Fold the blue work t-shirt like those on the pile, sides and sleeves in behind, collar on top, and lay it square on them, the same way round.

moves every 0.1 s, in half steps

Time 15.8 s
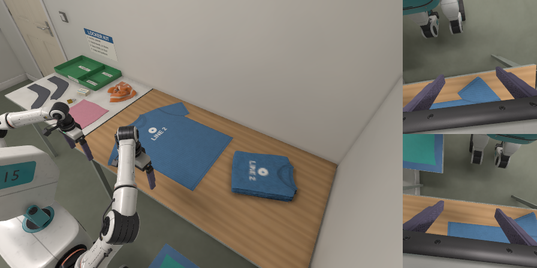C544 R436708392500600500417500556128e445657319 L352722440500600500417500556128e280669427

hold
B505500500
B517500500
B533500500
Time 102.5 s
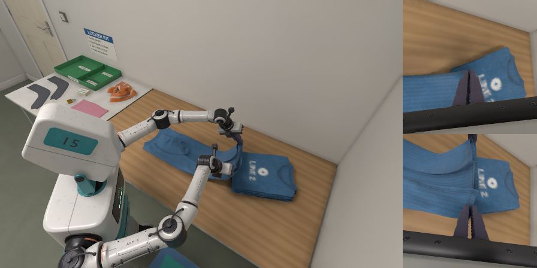C544 R539739423548580536585468459007e477690329 L559740477551585514582457462003e450693473

R553496473491494487500 L532496479492492485500
R553496475491494487500 L532496481492494485500
R553496477493494487500 L532496483492494485500
R550498479493494487500 L530496483491494487500
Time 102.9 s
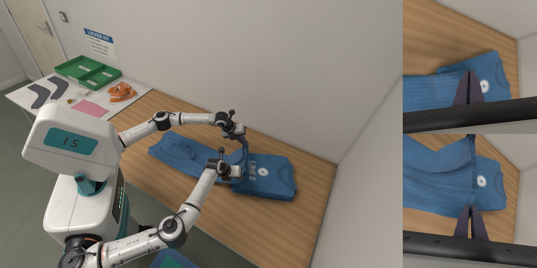C544 R552738417554577534584457466007e477691329 L567739472560579511578445471003e452695472

R546498481495494489500 L528498485493494487500
R540498484495496491500 L523500488495494489500
R532498487497498492500 L517500490495496491500
R521498490497498494500 L513498493497498494500
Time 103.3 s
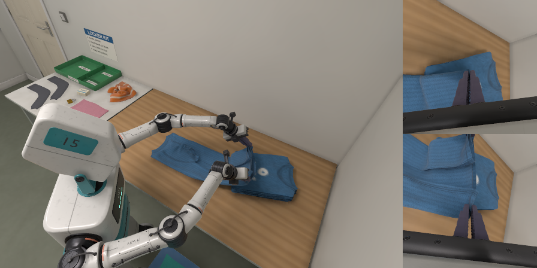C544 R559738413557575533582451470007e477692330 L571738470565575510575438476003e453696470

R515498492498498496500 L509498495498498496500
L504500496498498498500
hold
hold
hold
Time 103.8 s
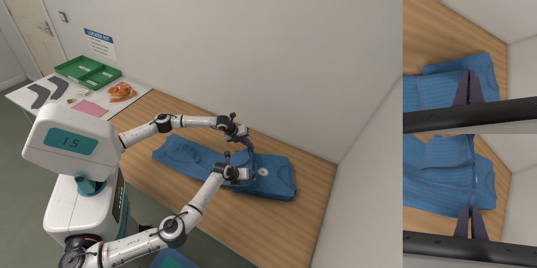C544 R561738413558574533581450471007e477692330 L572738469566574510574437477003e453697470

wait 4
B501500500
hold
hold
B501500500
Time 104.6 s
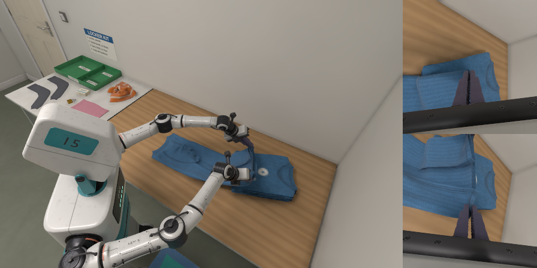C544 R561738413558574533581450471007e477692330 L573738469566574510574437477003e454697470

R500500500 B502500500
B503500500
B504500500
B505500500
